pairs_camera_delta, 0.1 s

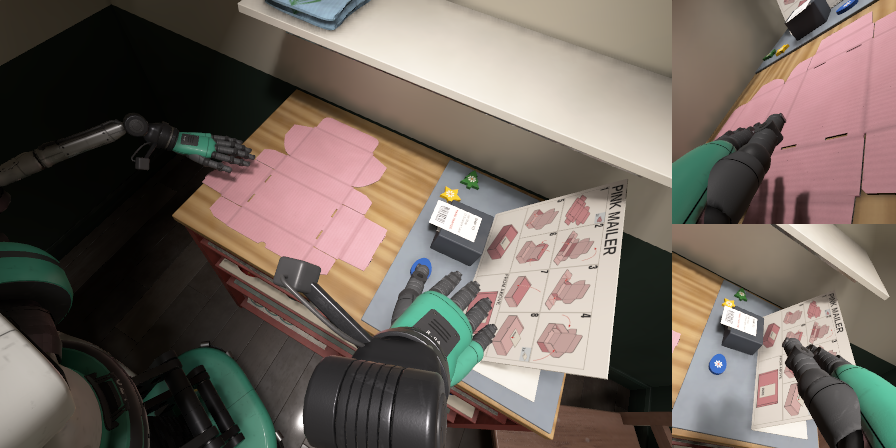R 80 135 399, -6 50 86, 76 -53 36, 29, tips 56 104 74, 26 143 98, 4 153 102, -18 145 97, -39 120 89. L -324 -144 938, 19 47 86, -98 17 13, 29, tips 56 -104 74, 26 -142 100, 5 -154 102, -18 -145 98, -40 -123 85. Base. Camera 1640, 6 -50 -87

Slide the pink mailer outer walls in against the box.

R: position x=+3 y=-13 z=+34 rotation rx=-0.6 ry=-5.7 rz=-7.1 grip=+1 thumb thumb_x=+0 thumb_y=+0 thumb_z=+0 index index_x=+0 index_y=+1 index_z=-2 middle middle_x=+0 middle_y=+0 middle_z=+0 ring ring_x=+0 ring_y=-1 ring_z=+1 little little_x=+0 little_y=+2 little_z=-3 | L: position x=+0 y=+0 z=+0 grip=+1 thumb thumb_x=+0 thumb_y=+0 thumb_z=+0 index index_x=+0 index_y=-2 index_z=-3 middle middle_x=+0 middle_y=+1 middle_z=+1 ring ring_x=+0 ring_y=+0 ring_z=+0 little little_x=+0 little_y=+0 little_z=-1 | base forward=+0 left=+0 turn_left=+0.0
